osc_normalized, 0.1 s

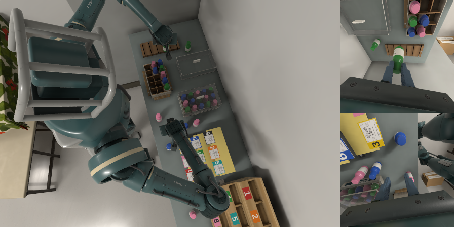R 278 -119 924, 5 25 -97, -98 20 0, 37. L 444 262 1021, 22 39 -90, -89 46 -1, 20. Base. Camera 171 -325 1973, 12 25 -96, 89 -46 0

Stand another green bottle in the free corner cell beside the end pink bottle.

[-0.033, -0.160, -0.002, -0.033, 0.011, -0.001, 0.33, -0.160, 0.001, -0.001, -0.009, 0.009, 0.097, 1.00, 0.000, 0.000, 0.000]
